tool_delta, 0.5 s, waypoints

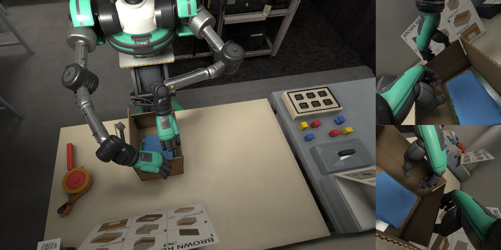R -117 748 253, 2 99 -14, 99 0 16, 46, tips 15 16 124, 21 77 126, 4 77 125, -12 78 121, -28 79 109. L -87 754 368, 1 100 0, -23 0 97, 30, tips 15 -24 124, 21 -69 126, 4 -70 125, -13 -70 121, -27 -72 109. Base. Camera 1711, 0 86 51, 100 0 0

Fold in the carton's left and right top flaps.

R510500500500500500499t500500500i500500499m500500500r500500500l500500500 L495500501500500500499t500500500r500500500l499500500 B500500500
